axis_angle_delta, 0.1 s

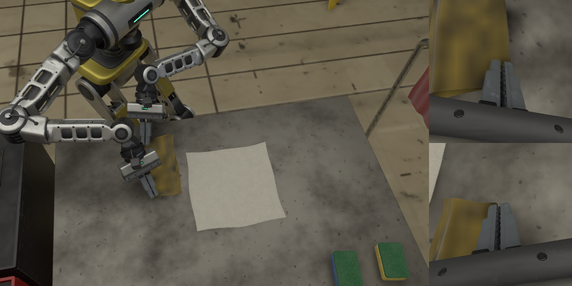R 459 -406 897, 60 -25 -76, -38 -93 0, 3. L 327 -277 897, 37 -61 -70, -86 -51 0, 3. Camera 886 -750 1986, -29 46 -84, 83 56 2

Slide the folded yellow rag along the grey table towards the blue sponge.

right position: 0.2 0.2 0.9; rotation: 0.87 0.41 0.27 0.1; gripper: 0.5
left position: 0.2 0.2 0.9; rotation: 0.83 0.50 0.24 0.2; gripper: 0.5
